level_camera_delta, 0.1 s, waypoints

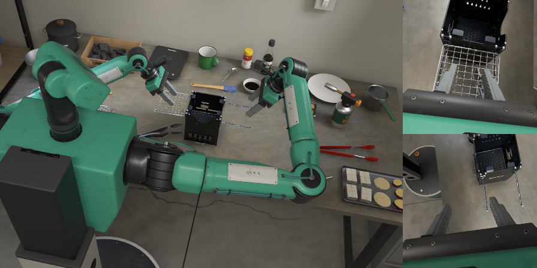R 249 1045 1091, -49 87 9, 18 0 98, 70. L -27 1168 1242, 63 77 -11, -16 -1 -99, 46. Camera 1328, 5 74 67, 100 -7 0

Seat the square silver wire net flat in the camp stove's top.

R500501499 L500518500500500500500
